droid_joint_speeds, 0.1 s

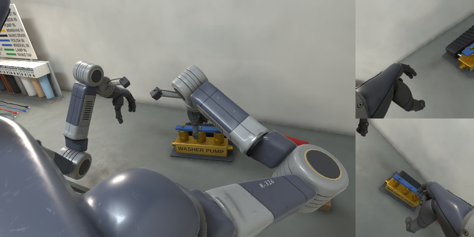R joints 22 81 -69 96 53 -86 47, 528 -17 180, 1 0 -100, 95 32 1, 43, tips 15 7 120, 15 88 122, 6 43 74, -10 40 65, -21 39 59. L joints 28 49 -21 107 13 -115 16, 512 287 177, 0 -1 -100, -97 -26 0, 70, tips 15 -4 124, 23 -89 125, 7 -89 125, -10 -40 66, -21 -39 60. Torso joints 589. Base. Camera -1 -333 594, 69 51 -51, 54 -84 -11

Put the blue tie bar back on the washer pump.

[0.29, 0.08, 0.07, 0.61, 0.20, -0.27, 0.26, 0.51, 0.000, 0.000, 0.000, -0.001, 0.014, 0.002, 0.000, 0.000, 0.000, 0.000, 0.000, 0.000, 0.000, 0.000, 0.000, -0.01, 0.06, 0.02, -0.02, 0.02, -0.04, 0.01, 0.26, 0.000, 0.000, 0.000, 0.000, 0.000, 0.000, 0.000, 0.000, 0.000, 0.000, 0.000, 0.000, 0.000, 0.000, 0.000, -0.019, 0.000, 0.000, 0.00]
